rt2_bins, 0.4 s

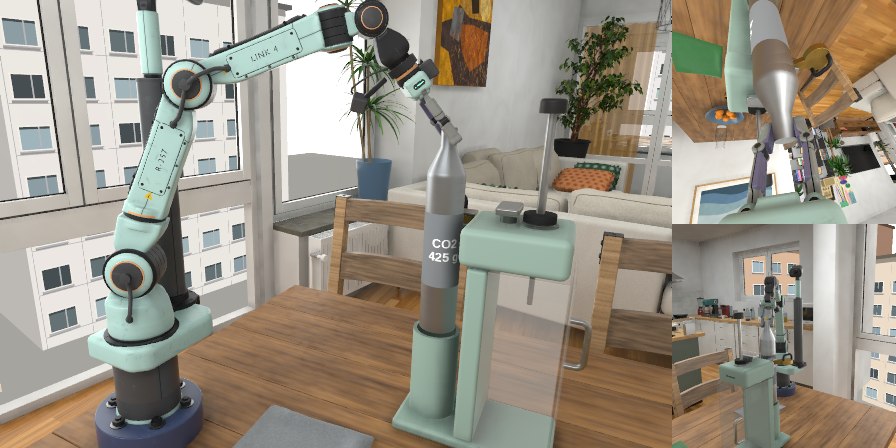R 403 264 497, 52 33 -78, -54 84 0, 23. Camera 606 -471 551, -46 85 -26, 88 48 1

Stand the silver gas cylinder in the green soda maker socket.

0 128 128 108 128 128 128 254
